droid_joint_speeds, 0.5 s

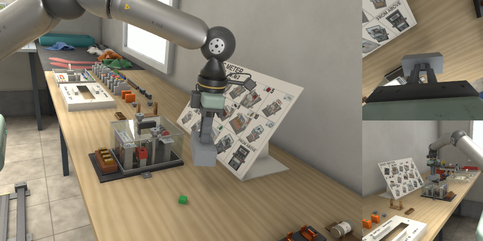R joints 24 49 -19 59 14 74 -15, 593 -364 136, 0 0 -100, -44 -90 0, 18. Torso joints 470. Base. Camera 229 -834 414, 49 79 -38, 87 -49 10

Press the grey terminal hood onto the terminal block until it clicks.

[-0.19, -0.75, 0.00, 0.99, -0.21, -0.26, -0.33, 0.92, -0.001, 0.000, 0.000, 0.000]
